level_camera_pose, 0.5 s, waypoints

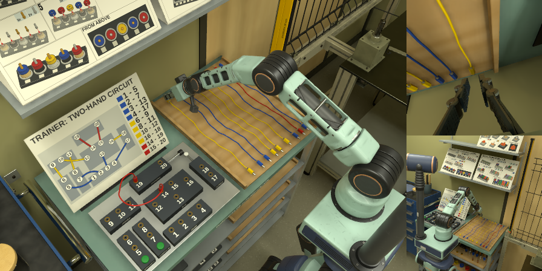R -116 1141 1074, -45 75 49, -75 -2 -66, 23. Base. Camera 1208, 1 80 61, 100 -1 0
R471785519455575549425498434023 B500500500

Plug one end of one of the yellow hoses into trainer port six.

R468787520452572551427499432023
